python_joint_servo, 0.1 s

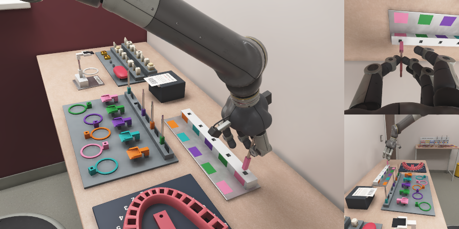R joints 7 71 17 49 -14 53 -141, 875 73 994, 27 26 -93, -56 82 6, 0, tips 0 -14 177, 30 39 179, 0 10 177, -30 25 178. Torso joints 926. Base. Camera 722 -516 1463, -8 83 -56, 99 12 4
arm.servo_j([0.118, 1.235, 0.291, 0.861, -0.243, 0.920, -2.460])
arm.gripper.move(0.000)
arm.move_thumb(0.000, -0.014, 0.177)
arm.move_index(0.030, 0.039, 0.179)
arm.move_middle(0.000, 0.010, 0.177)
arm.move_ring(-0.030, 0.025, 0.178)
torso.move(0.926)
base.move(0.000, 0.000, 0.000)

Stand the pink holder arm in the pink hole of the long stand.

arm.servo_j([0.119, 1.237, 0.292, 0.866, -0.240, 0.902, -2.454])
arm.move_thumb(0.000, 0.000, 0.171)
arm.move_index(0.030, 0.039, 0.178)
arm.move_middle(0.000, -0.012, 0.166)
